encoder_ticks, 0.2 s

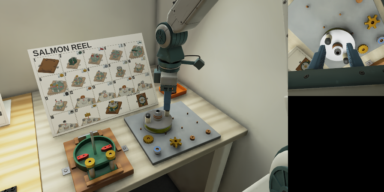R joints 31 30 25 115 -19 39 -49, 506 -84 889, 0 0 -100, -82 57 0, 43. Torso joints 499. Base. Camera 53 256 1268, 74 -41 -53, -49 -87 -1
2396,2389,2328,3351,1831,2497,1490,43,499,0,0,2048

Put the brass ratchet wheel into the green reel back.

2381,2377,2360,3392,1814,2481,1446,43,499,0,0,2048
